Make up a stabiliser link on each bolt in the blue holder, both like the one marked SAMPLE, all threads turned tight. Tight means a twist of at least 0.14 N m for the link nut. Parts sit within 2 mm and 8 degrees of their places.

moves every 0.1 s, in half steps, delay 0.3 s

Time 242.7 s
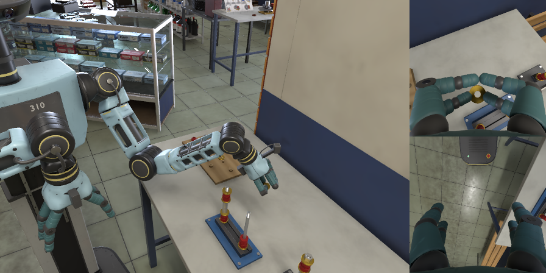C534 R440628353500600500574500567112t519434631i519566631m481566631r481434631e373585319 L558654409563578504506500400000t519509605i519494603m481483609r481517609e461650428

L451496434
L464506454500496500500
L477508475
hold
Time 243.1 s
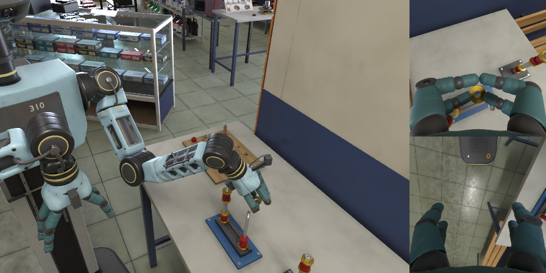C534 R440628353500600500574500567112t519434631i519566631m481566631r481434631e373585319 L549650394563578507511500401000t519509605i519494603m481483609r481517609e458648422

hold
hold
hold
hold
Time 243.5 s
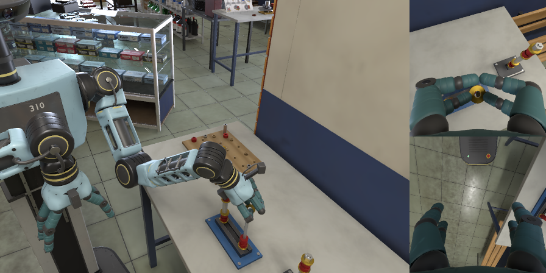C534 R440628353500600500574500567112t519434631i519566631m481566631r481434631e373585319 L544651388563578509513500401000t519509605i519494603m481483609r481517609e455648419

L498498501
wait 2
L498502501
L498506501
L498510501
L497510502
L497510502
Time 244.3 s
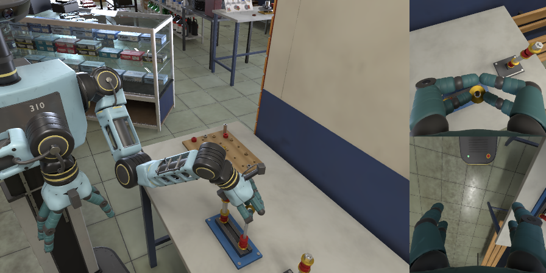C534 R440628353500600500574500567112t519434631i519566631m481566631r481434631e373585319 L544652387562578509513500401000t519509605i519494603m481483609r481517609e455648419

L498510501
L498510501
L498514501r500489493
L497522502499500498500t500501501i500498502m500510494r500491495
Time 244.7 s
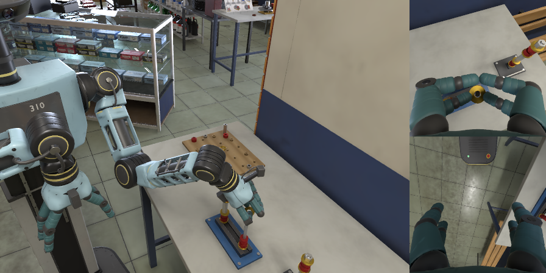C534 R440628353500600500574500567112t519434631i519566631m481566631r481434631e373585319 L544653388562578509513500401000t519509605i519494603m481483609r481517609e454649420

L497532502t500503503i500494504m500506498r500495498
L497546502500500493500t500505504i500492506m500503500r500498500
L496556500501500487500
L496568500502502485500r500497500
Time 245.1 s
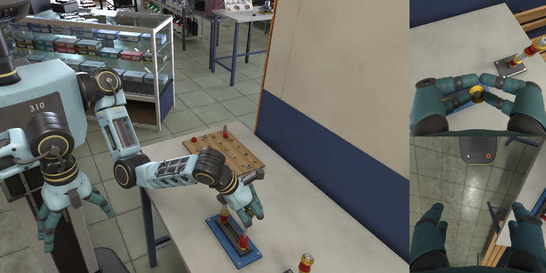C534 R440628353500600500574500567112t519434631i519566631m481566631r481434631e373585319 L544657388563577508513500401002t519510606i519492605m481483609r481517609e453650421

L496576500501502487500
L496576500m500503498r500496499
L498572501500500496500m500504498r500496498
L498562501m500504497r500495497
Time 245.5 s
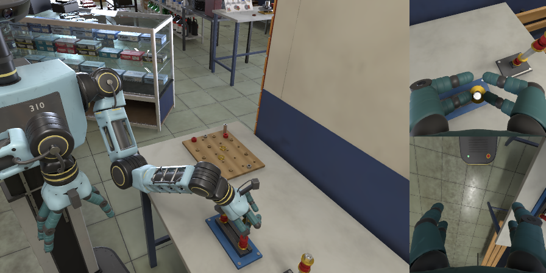C534 R440628353500600500574500567112t519434631i519566631m481566631r481434631e373585319 L544665387567574509513500401012t519514609i519486609m481483610r481517610e450653424

L498552501m500505497
L498538501
L497526502t500506500i500494500m500499497r500501497
L497516502t500511501i500488501m500493498r500507498
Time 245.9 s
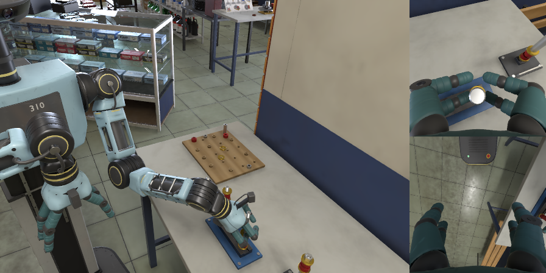C534 R440628353500600500574500567112t519434631i519566631m481566631r481434631e373585319 L544676387569572509513500401012t519514609i519486609m481483610r481517611e447656427

Lm500491498r500509498
Lm500492500r500508500
Li500497500m500496501r500505501
Lt500501500
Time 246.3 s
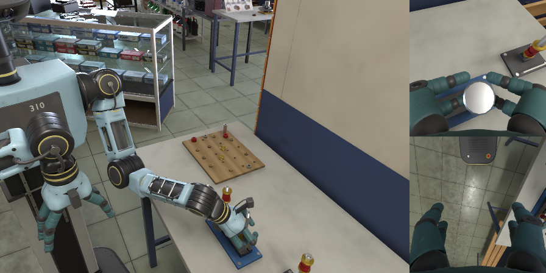C534 R440628353500600500574500567112t519434631i519566631m481566631r481434631e373585319 L544681388569572509513500401026t519522610i519479610m481480609r481519609e446657428

Lr500501501
Lm500499501
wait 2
L483492499e498502504
L465488496t500496499i500504499m500504499r500496499
L441480493
L419474492r500495499e459516514
